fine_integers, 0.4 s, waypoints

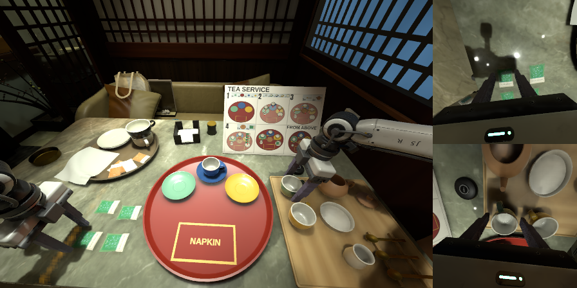R 466 -272 42, 1 14 -99, -99 10 0, 88. L 324 392 34, 1 0 -100, 100 -7 1, 55. Base. Camera 154 -2 514, 75 -1 -66, -2 -100 0
46561,-27227,4164,-20350,22565,1410,8772,32413,39182,3365,22947,21380,37,5483,0,0,0

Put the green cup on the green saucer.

46559,-27205,3821,-20332,22558,1397,6380,32388,39163,3386,22938,21394,30,5482,-4,-8,-2
